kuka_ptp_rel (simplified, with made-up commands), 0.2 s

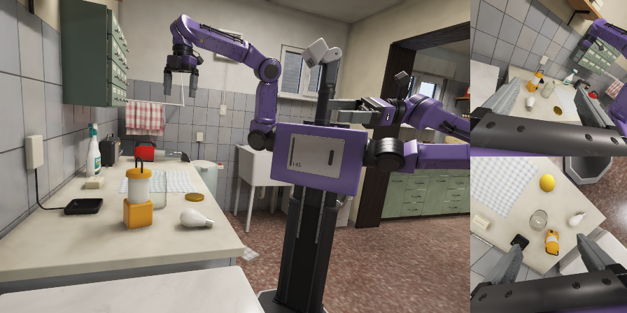R joints 166 -10 -49 79 58 -121 -9, 396 -447 431, 2 -2 -100, -9 100 -2, 94. L joints 144 83 68 140 137 23 -11, 377 74 411, 37 -93 -7, -87 -37 32, 94. Torso joints 707. Camera 1074 127 373, -88 -43 -17, -45 89 9

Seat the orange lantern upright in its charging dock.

R: PTP_REL {A1 -2.47, A2 -0.03, A3 1.44, A4 1.27, A5 -3.30, A6 9.24, A7 -16.42}
L: PTP_REL {A1 0.15, A2 0.13, A3 -0.06, A4 0.25, A5 -0.32, A6 -0.06, A7 0.37}
